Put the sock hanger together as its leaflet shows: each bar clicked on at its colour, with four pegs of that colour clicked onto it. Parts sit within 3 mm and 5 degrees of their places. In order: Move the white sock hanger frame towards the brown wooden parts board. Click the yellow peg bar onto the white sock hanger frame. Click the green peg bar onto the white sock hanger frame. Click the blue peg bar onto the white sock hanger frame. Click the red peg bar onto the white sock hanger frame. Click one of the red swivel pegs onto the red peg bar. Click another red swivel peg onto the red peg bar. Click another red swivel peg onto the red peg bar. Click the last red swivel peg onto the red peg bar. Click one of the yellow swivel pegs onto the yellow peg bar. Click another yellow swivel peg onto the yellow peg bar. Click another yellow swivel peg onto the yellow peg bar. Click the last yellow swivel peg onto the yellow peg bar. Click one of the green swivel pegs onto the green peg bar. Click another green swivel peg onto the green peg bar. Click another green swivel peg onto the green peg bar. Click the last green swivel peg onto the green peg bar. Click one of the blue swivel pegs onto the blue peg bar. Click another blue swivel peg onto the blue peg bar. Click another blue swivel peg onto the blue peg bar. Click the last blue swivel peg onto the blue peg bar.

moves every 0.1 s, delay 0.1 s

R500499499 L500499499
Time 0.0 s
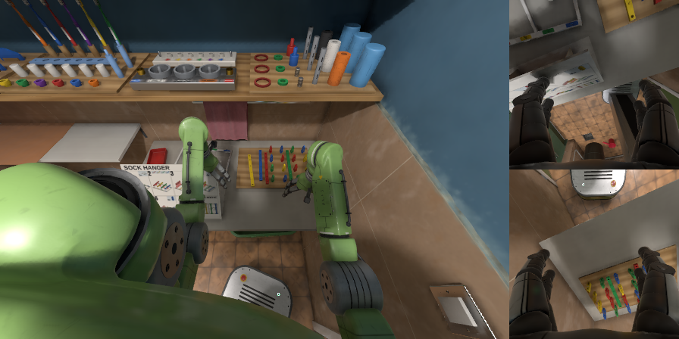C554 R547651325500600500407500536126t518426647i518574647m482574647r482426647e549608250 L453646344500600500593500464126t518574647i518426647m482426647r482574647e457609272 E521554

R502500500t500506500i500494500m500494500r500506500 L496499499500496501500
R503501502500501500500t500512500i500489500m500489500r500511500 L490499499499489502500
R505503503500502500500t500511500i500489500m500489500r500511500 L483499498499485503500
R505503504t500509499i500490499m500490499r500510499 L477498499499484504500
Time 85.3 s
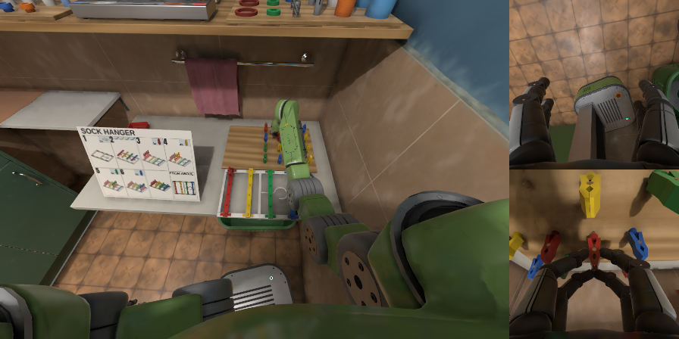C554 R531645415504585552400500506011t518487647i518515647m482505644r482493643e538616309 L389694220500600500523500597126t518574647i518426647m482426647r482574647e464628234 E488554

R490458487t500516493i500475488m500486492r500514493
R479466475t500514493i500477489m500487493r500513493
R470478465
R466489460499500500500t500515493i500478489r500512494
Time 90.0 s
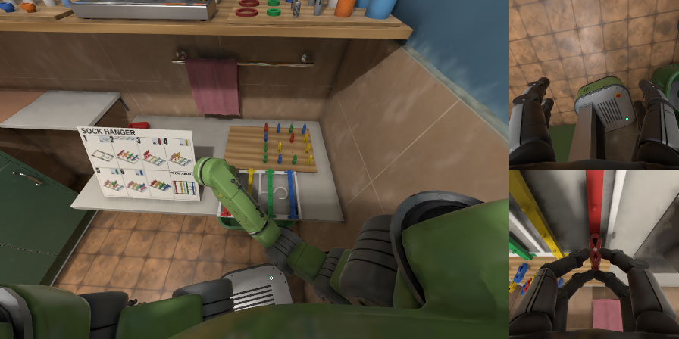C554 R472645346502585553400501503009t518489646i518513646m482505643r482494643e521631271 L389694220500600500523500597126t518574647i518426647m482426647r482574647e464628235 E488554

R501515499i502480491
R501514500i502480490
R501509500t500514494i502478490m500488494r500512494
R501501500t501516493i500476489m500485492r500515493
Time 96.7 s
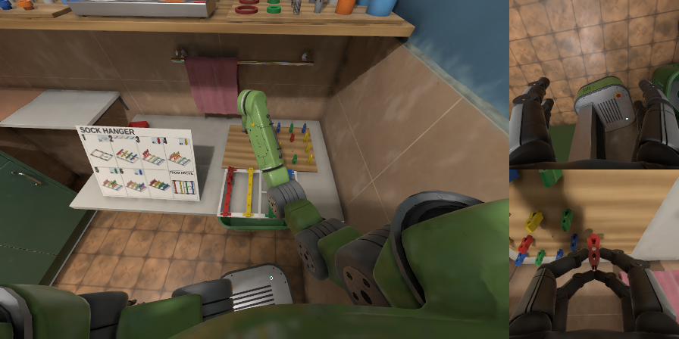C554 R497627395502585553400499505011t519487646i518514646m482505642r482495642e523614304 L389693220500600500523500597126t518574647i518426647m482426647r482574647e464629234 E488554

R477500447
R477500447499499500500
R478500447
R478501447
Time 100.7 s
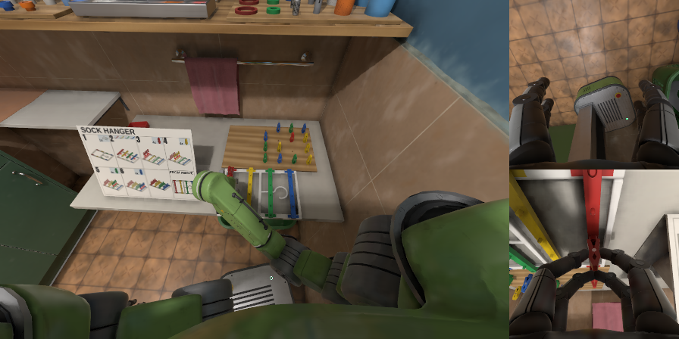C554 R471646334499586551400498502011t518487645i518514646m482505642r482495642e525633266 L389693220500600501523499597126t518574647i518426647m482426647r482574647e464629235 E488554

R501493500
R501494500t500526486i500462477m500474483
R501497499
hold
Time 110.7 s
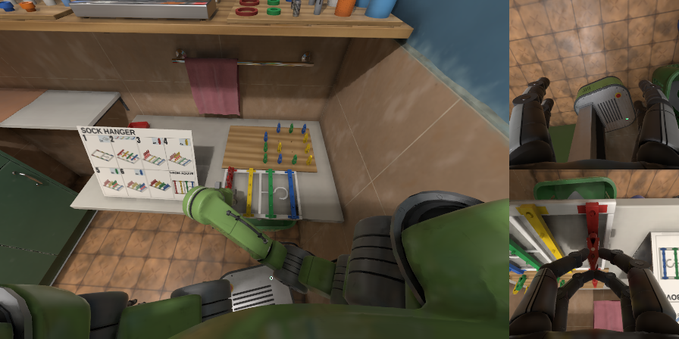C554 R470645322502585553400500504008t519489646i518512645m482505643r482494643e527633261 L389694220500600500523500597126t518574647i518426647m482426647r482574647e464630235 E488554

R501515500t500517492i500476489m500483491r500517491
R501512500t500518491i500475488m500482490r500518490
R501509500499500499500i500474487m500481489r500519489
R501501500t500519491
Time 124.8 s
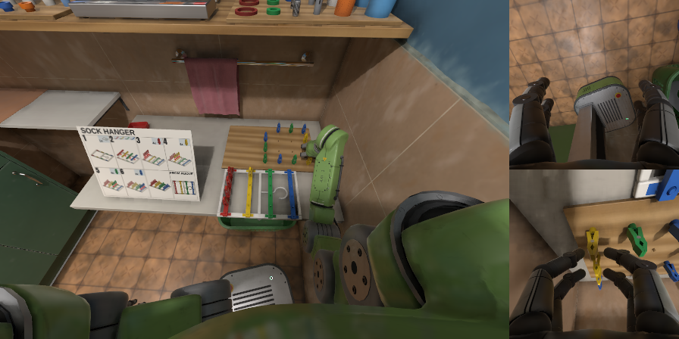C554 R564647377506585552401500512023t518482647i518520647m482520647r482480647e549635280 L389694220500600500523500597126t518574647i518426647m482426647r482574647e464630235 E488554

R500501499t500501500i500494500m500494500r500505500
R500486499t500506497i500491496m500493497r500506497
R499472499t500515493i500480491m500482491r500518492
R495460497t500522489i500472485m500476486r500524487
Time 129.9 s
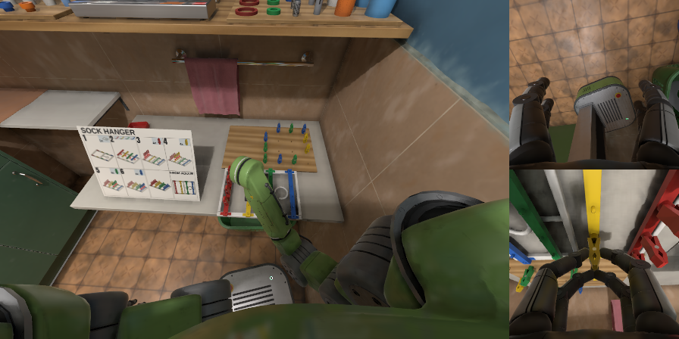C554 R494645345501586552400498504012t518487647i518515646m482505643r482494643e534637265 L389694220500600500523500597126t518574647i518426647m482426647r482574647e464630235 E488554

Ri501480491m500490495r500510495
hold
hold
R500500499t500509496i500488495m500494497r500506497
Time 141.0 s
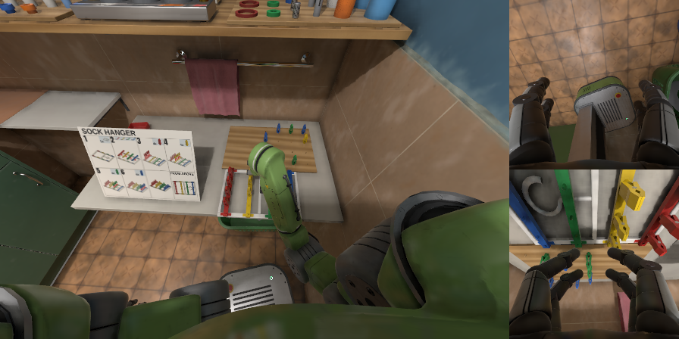C554 R508636350500586551400498502040t519472647i518528647m482527646r482473646e536634268 L389695220500600500523500597126t518574647i518426647m482426647r482574647e464631235 E488554

R537499539501501499500
R537499539
R536500539
R536499540
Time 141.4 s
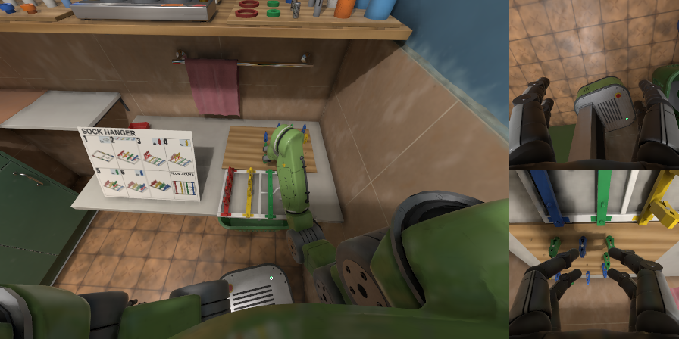C554 R522636365501586551400499503042t519471646i518529647m482528647r482471647e538632279 L389695220500600500523500597126t518574647i518426647m482426647r482574647e464631235 E488554

R537499540
R536499539502501499500
R536499539
R536499539
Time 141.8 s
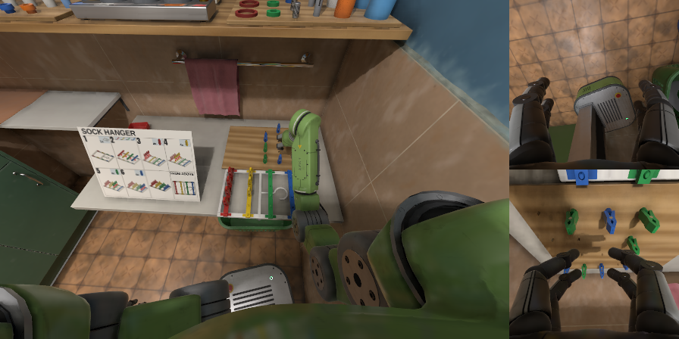C554 R539636384501586551400499504042t519471646i518529647m482529647r482471647e542629291 L389695220500600500523500597126t518574647i518426647m482426647r482574647e464631235 E488554

R536499539
R535500539
R534501538
R530502533
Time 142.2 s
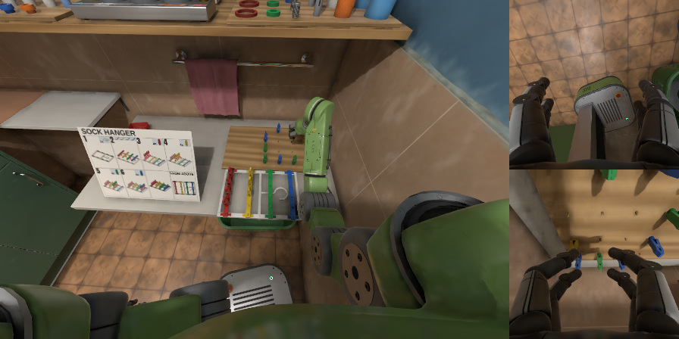C554 R554636401502586551400500504042t519471646i518529647m482529647r482471647e548622303 L389695220500600500523500597126t518574647i518426647m482426647r482574647e464631234 E488554

R524504526
R516508518
R510510511
R503507505
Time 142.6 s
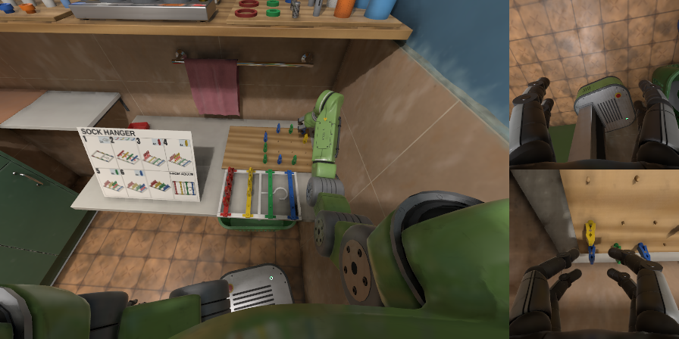C554 R565638412502586552400500504042t519471646i518529647m482529647r482471647e553616310 L389695220500600500523500597126t518574647i518426647m482426647r482574647e464631234 E488554

hold
hold
hold
hold
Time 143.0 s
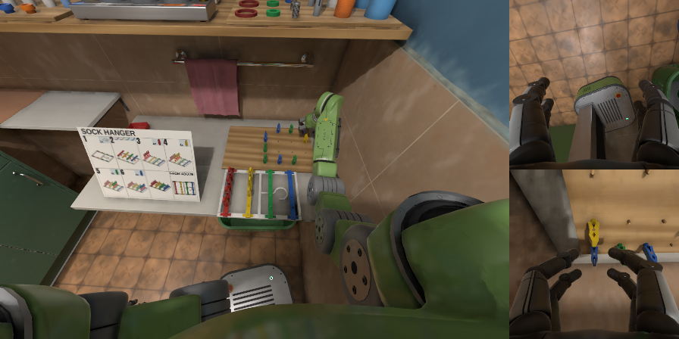C554 R566640414502585552400500504042t519471646i518529647m482529647r482471647e554616311 L389695220500600500523500597126t518574647i518426647m482426647r482574647e464631234 E488554

hold
hold
R499499499
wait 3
R500512498t500505500i500495500m500494500r500506500e499509498 Le500505500
R500524498t500510500i500489500m500489500r500512500
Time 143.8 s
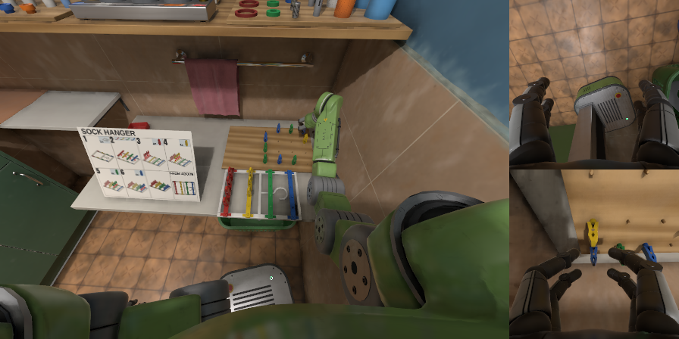C554 R565640414502585552400500504042t519471646i518529647m482529647r482471647e554616311 L389695220500600500523500597126t518574647i518426647m482426647r482574647e464631234 E488554

R500527499500501500500t500511500i500488500m500488500r500513500
R500518500t500511500i500488500m500487500r500513500
R499511499t500503499i500495498m500495498r500505498
R500501499t500511495i500483493m500482492r500518492
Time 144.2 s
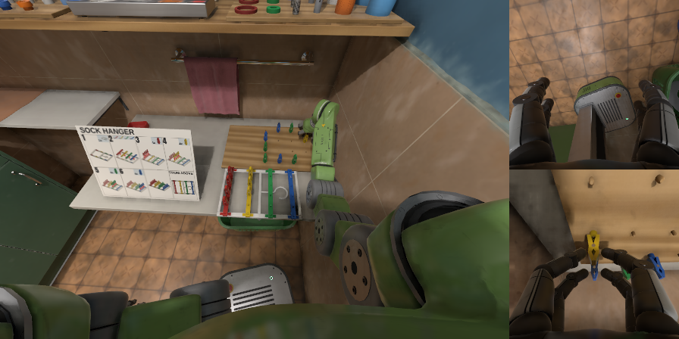C554 R565648414502585552400500505017t519484646i518517647m482516647r482484647e553619309 L389693220500600500523500597126t518574647i518426647m482426647r482574647e464631234 E488554

R500486499t500521490i500471485m500471484r500529484
R500472498t500527486i500464479m500467480r500533479
R497460496m500473482r500527482
R494457491m500473483
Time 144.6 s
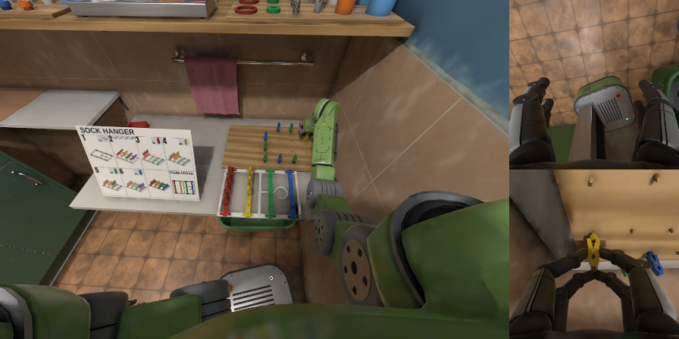C554 R565644414502585552400500505011t519487645i518513645m482505642r482495642e553618309 L389693220500600500523500597126t518574647i518426647m482426647r482574647e464631234 E488554

R484462479
R474473467
R468485459
R466494456
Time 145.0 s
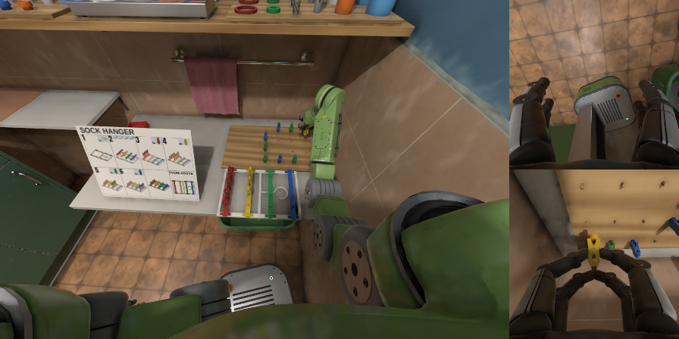C554 R559629406502585553400500505011t519487645i518514645m482505642r482495642e551617308 L389693220500600500523500597126t518574647i518426647m482426647r482574647e464631234 E488554

R465499456
R465500456
R465501455
R465501455
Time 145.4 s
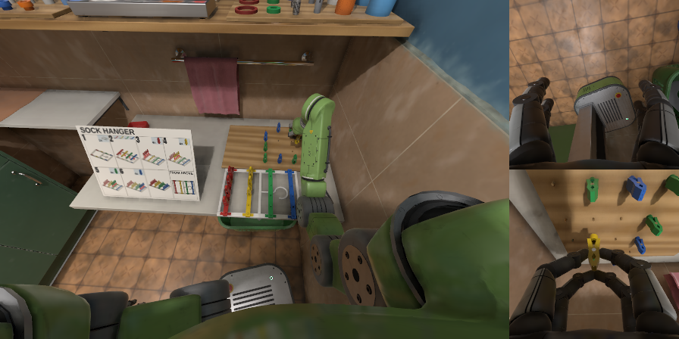C554 R545627388503585553400500505011t519487645i518514645m482505642r482495642e544624296 L389693220500600500523500597126t518574647i518426647m482426647r482574647e464631235 E488554

R465501455
R465500455499499500500
R465501455
R465501455
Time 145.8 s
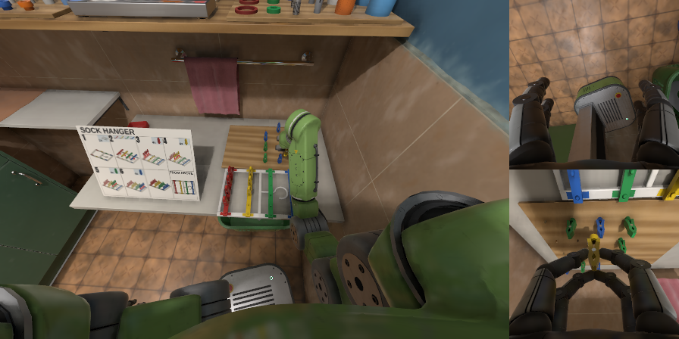C554 R531627369502585553400500505011t519487645i518514645m482505642r482495642e539629283 L389693220500600500523500597126t518574647i518426647m482426647r482574647e464631235 E488554

R466501456
R466500455
R466500455e500495469 Le500501500
R465501455
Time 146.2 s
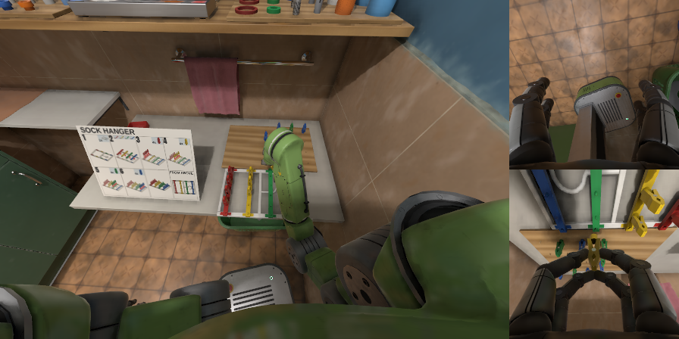C554 R516627351502585553400500504011t519487645i518514645m482505642r482495642e537631270 L389693220500600500523500597126t518574647i518426647m482426647r482574647e464631235 E488554

R465502455
R466504456
R468509458
R472516463
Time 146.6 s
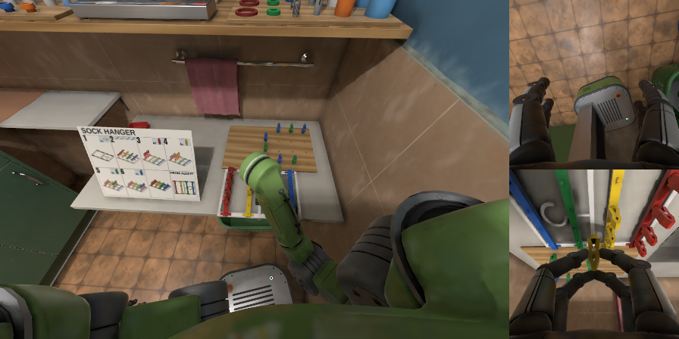C554 R502629333502585553400500504011t519487645i518514645m482505642r482495642e538630260 L389694220500600500523500597126t518574647i518426647m482426647r482574647e464632235 E488554

R480524473
R489527484
R495526493
R499520498
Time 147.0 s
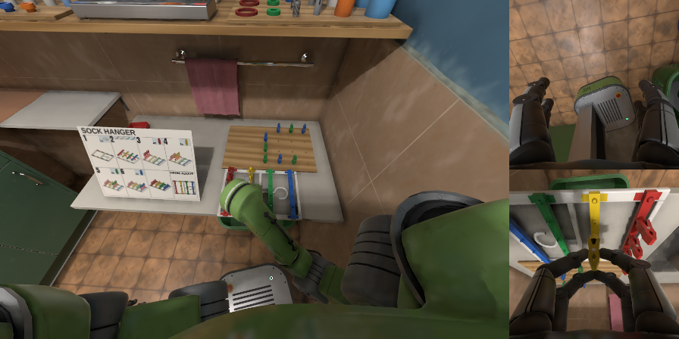C554 R493637321502585553400500504011t519487645i518514645m482505642r482495642e540633255 L389694220500600500523500597126t518574647i518426647m482426647r482574647e464632235 E488554

R500512499
hold
hold
hold
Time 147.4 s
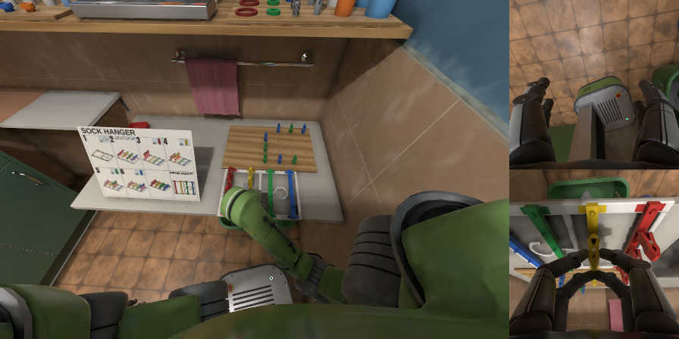C554 R492643321502585553400500504011t519487645i518514645m482505642r482495642e542636254 L389694220500600500523500597126t518574647i518426647m482426647r482574647e464632235 E488554

R501500500
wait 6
R501500500
hold
R501500500
hold
hold
R501501501499500500500
R501502503498500500500
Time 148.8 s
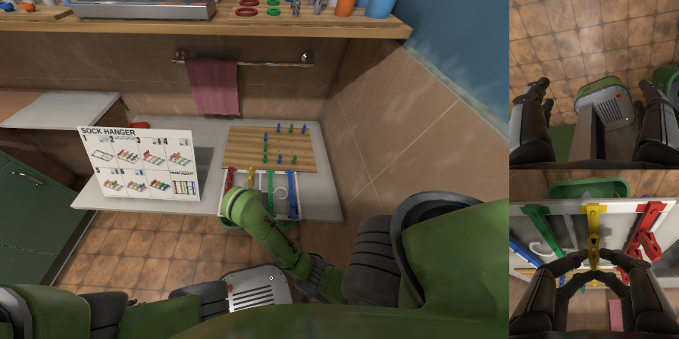C554 R493643321502585552400500504011t519487645i518514645m482505642r482495642e542636254 L389694220500600500523500597126t518574647i518426647m482426647r482574647e464632235 E488554

R501503502
R501505500
R501508499
R500511500
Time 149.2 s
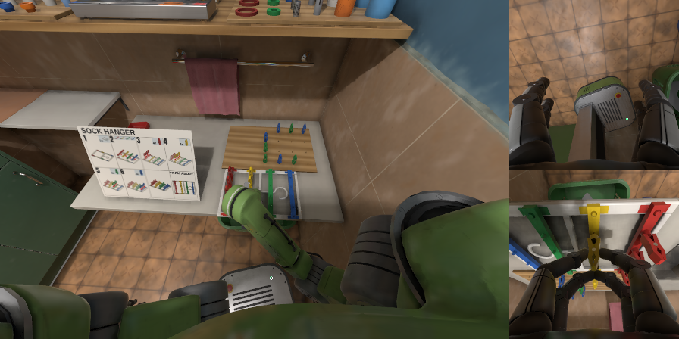C554 R493645322502586551400500504011t519487645i518514645m482505642r482495642e542637254 L389694220500600500523500597126t518574647i518426647m482426647r482574647e464632235 E488554

R500513500
R501515500
R501512500
R501509500
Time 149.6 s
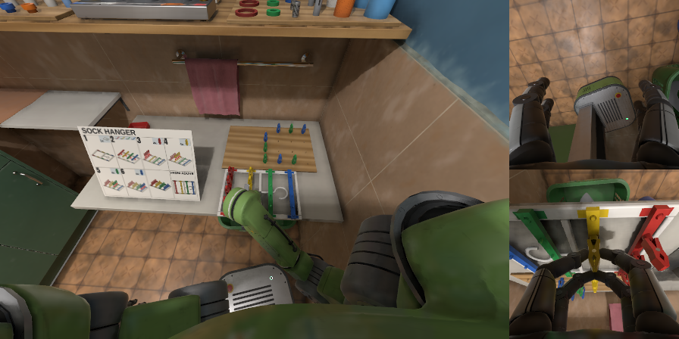C554 R493648322502586552400500504011t518487645i518514645m482505642r482495642e543638254 L389694220500600501523499597126t518574647i518426647m482426647r482574647e464632235 E488554

R501502500
R501494500
R501494501
R501495500
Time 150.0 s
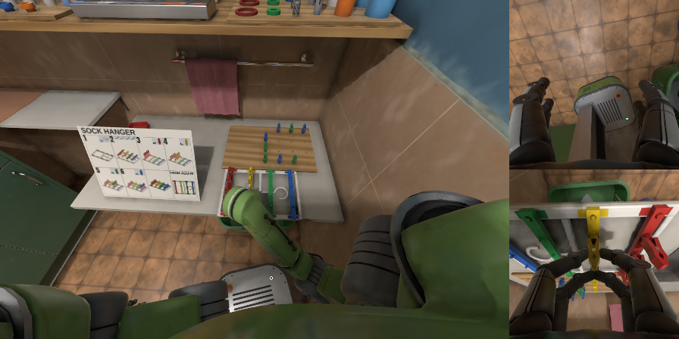C554 R493646321502586550400500504011t518487645i518514645m482505642r482495642e542638253 L389694220500600500523500597126t518574647i518426647m482426647r482574647e464632235 E488554

hold
hold
hold
hold
R500500500t500513494i500480491m500486492r500515492
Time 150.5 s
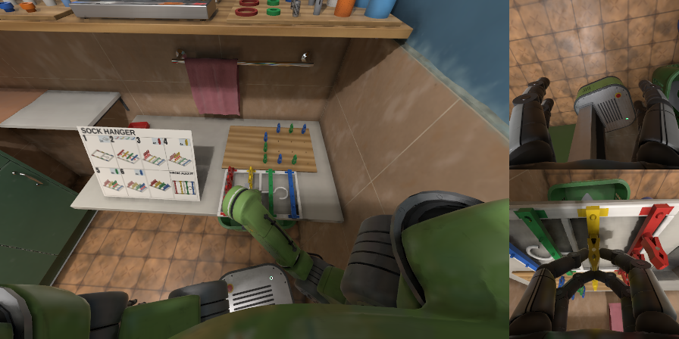C554 R493646322502586551400500504011t519487645i518514645m482505642r482495642e542637254 L389694220500600500523500597126t518574647i518426647m482426647r482574647e464632235 E488554

R500502500t499500500i500499500m500499500r500501500
R500501499t500499500i500501500m500501500r500499500
R501497499t500499500i500501500m500501500r500499500
R501486499t500499499i500501499m500501499r500499499
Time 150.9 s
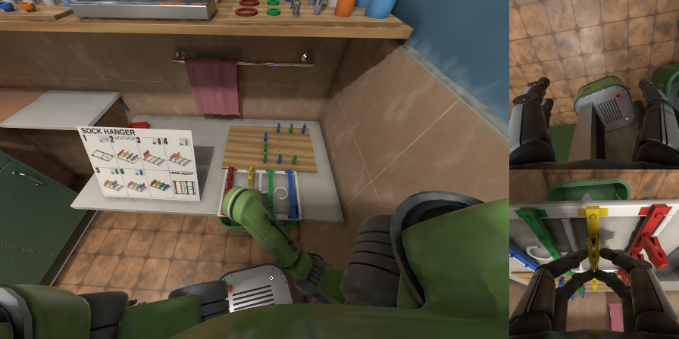C554 R493646322502586551400500504015t518485646i518516646m482507643r482493643e542638254 L389694220500600500523500597126t518574647i518426647m482426647r482574647e464632235 E488554

R501478502t500498500i500502500m500502500r500498500
R505477513t500491501i500509500m500513502r500487502e491485508 Le500501500
R509480526500501500500t500488501i500512501m500518503r500482503
R513487538m500516503r500483503
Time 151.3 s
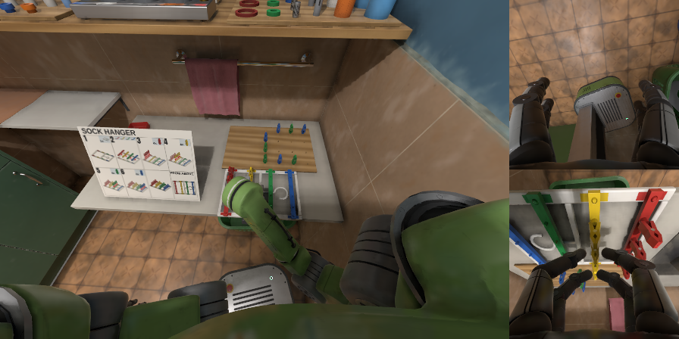C554 R494639325502586551400500504026t518479646i518521646m482514644r482486644e540634256 L389695220500600500523500597126t518574647i518426647m482426647r482574647e464633235 E488554

R515494545501501500500m500510502
R517497548501501500500t500498500m500505501r500494501
R517499549501502500500m500503500
R517499549i500501500m500502500
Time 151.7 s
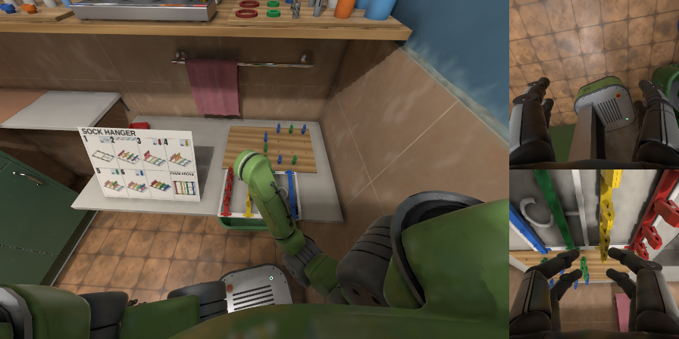C554 R499636342503586551400500505040t518472646i518528646m482527646r482473646e534633265 L389695220500600500523500597126t518574647i518426647m482426647r482574647e464633235 E488554

R516499548
R516500548502501500500
R516501547502502500500
R515502543
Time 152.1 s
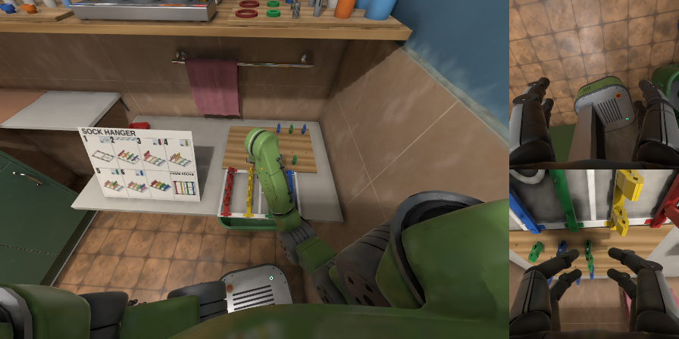C554 R507636365504586551400500508042t518471646i518529646m482529646r482471647e531631278 L389695220500600500523500597126t518574647i518426647m482426647r482574647e464633235 E488554

R513504536
R509508526
R505510515
R502507506
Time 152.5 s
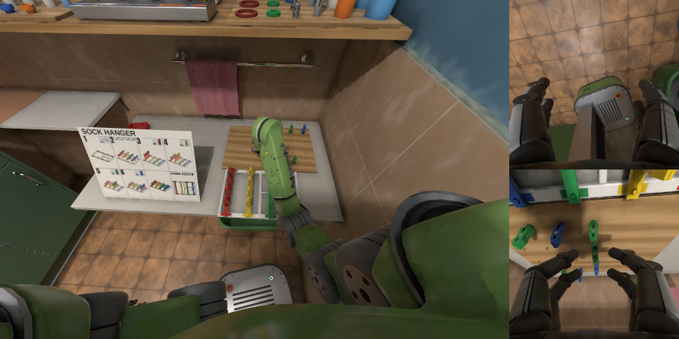C554 R512639378505586551400500509042t518471646i518529646m482529646r482471647e531629287 L389695220500600500523500597126t518574647i518426647m482426647r482574647e464633234 E488554

R501503501
hold
hold
R500512499t500502500i500498500m500498500r500503500e501510497 Le500505500
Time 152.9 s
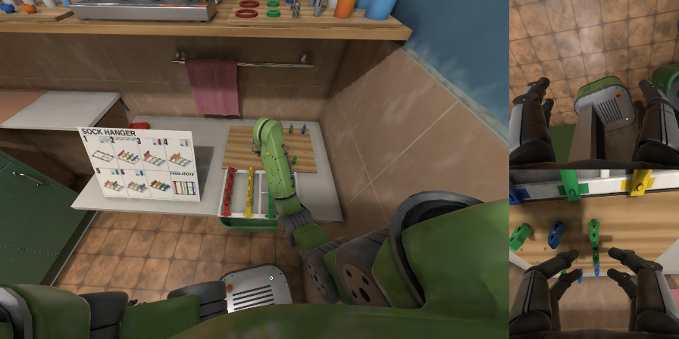C554 R512640380505585552400500509042t518471646i518529646m482529646r482471647e532630287 L389695220500600500523500597126t518574647i518426647m482426647r482574647e464633235 E488554

R500525499501499500500t500507500i500492500m500492500r500508500
R500527499t500511500i500488500m500489500r500512500
R500518500501499500500t500511500i500488500m500488500r500512500
R500510499t500511500i500489500m500489500r500511500
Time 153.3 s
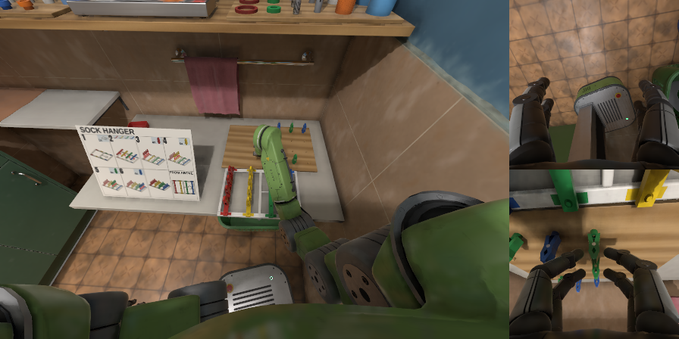C554 R512648380504585552400500508024t518480646i518520647m482520646r482480647e532632285 L389693220500600500523500597126t518574647i518426647m482426647r482574647e464632234 E488554

R500501499t500506498i500491497m500491497r500510497
R501488499t500514493i500477489m500478489r500522489
R501475499t500523487i500465479m500469481r500531480
R501462497t500525486i500464478m500473483r500527482
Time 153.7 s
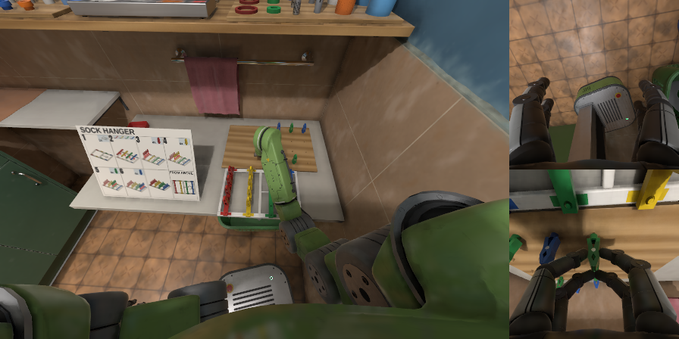C554 R512646380504585553400500507012t518486645i518514646m482506642r482495642e533633284 L389693220500600500523500597126t518574647i518426647m482426647r482574647e464632235 E488554

R502456493t500525487i500464478m500474484r500527483
R505461479499499500500
R508471465
R510488455499498500500
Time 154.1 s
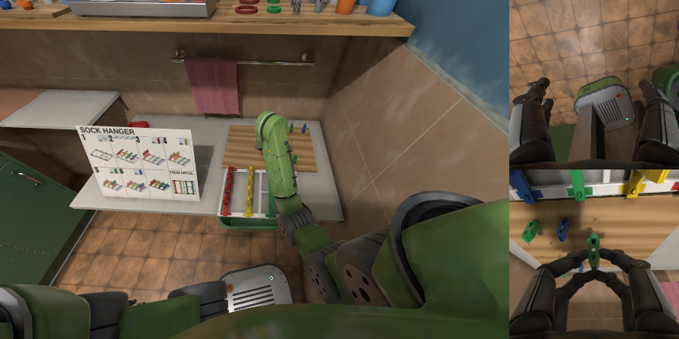C554 R513630374503585553400500506011t518487645i518514646m482505642r482496642e531628287 L389693220500600500523500597126t518574647i518426647m482426647r482574647e464632234 E488554

R511505454499498500500
R509522464499498500500
R506531477
R503531489
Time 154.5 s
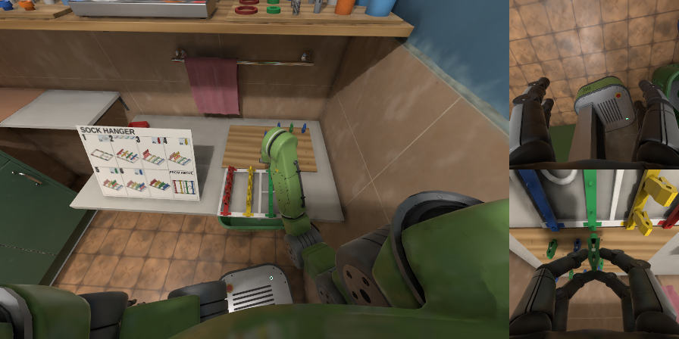C554 R517634358502585553400500503011t518487645i518514646m482505642r482496642e536632275 L389693220500600500523500597126t518574647i518426647m482426647r482574647e464632235 E488554

R501524496
R500513499
hold
hold
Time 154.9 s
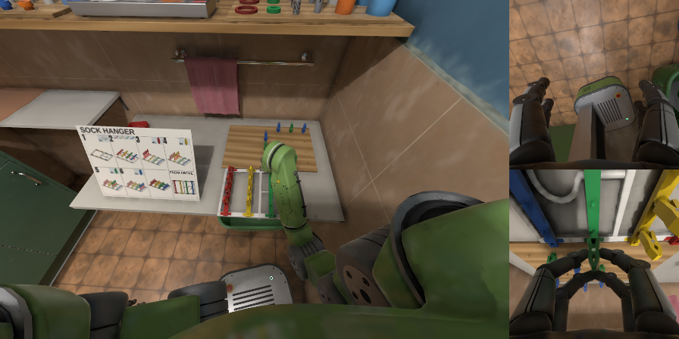C554 R517642356502585552400500504011t518487645i518514646m482505642r482496642e538637268 L389693220500600500523500597126t518574647i518426647m482426647r482574647e464632235 E488554

hold
R501501499500502500500
R501503499501503500500
R500504499
R500506499
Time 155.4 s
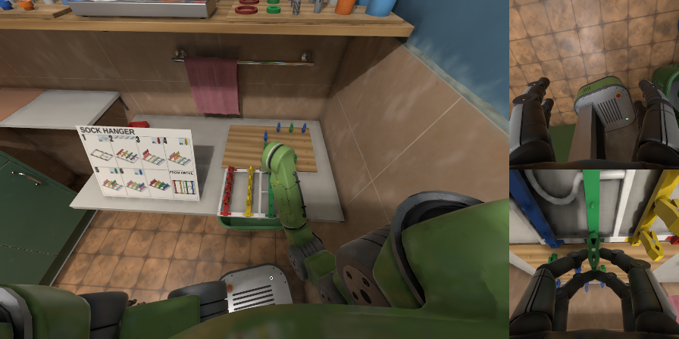C554 R517642356503585552400500505011t518487645i518514646m482505642r482496642e538637268 L389693220500600500523500597126t518574647i518426647m482426647r482574647e464632235 E488554

R500509499
R501511499
R501513499
R501516500
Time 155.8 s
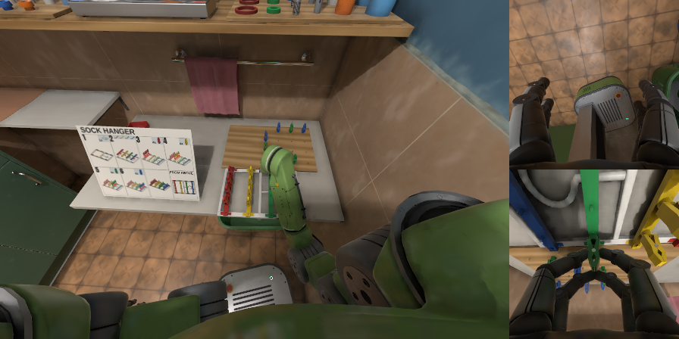C554 R517645357503585553400500506011t518487645i518514645m482505642r482496642e539638266 L389693220500600500523500597126t518574647i518426647m482426647r482574647e464632235 E488554

hold
R501510500
R501502500
R501495500
